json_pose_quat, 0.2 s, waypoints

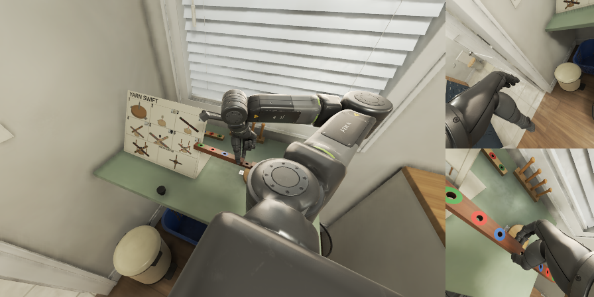R 160 -462 978, -24 30 -92, 7 -94 -33, 24, tips 16 26 124, 25 65 125, 8 65 125, -10 43 56, -22 42 51. L 399 296 1056, 0 0 -100, -91 42 0, 96, tips 15 12 123, 21 -106 124, 4 -106 125, -13 -107 122, -28 -104 102. Base. Head -62 43. Camera 43 -75 1401, 32 -65 -69, -89 -46 3
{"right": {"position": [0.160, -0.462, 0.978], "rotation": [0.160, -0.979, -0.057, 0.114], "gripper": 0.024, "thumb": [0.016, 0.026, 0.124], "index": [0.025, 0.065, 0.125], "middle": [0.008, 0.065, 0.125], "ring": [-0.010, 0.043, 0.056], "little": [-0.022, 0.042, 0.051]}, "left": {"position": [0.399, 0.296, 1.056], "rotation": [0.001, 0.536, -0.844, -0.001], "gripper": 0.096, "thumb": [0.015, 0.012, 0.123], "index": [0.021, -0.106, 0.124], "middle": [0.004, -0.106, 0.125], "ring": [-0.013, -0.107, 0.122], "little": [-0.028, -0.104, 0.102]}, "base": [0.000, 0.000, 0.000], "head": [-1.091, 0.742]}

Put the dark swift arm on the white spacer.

{"right": {"position": [0.128, -0.504, 0.971], "rotation": [0.098, -0.987, -0.052, 0.113], "gripper": 0.009, "thumb": [0.019, 0.057, 0.112], "index": [0.022, 0.049, 0.119], "middle": [0.006, 0.048, 0.118], "ring": [-0.010, 0.042, 0.056], "little": [-0.021, 0.041, 0.051]}, "left": {"position": [0.398, 0.296, 1.056]}}
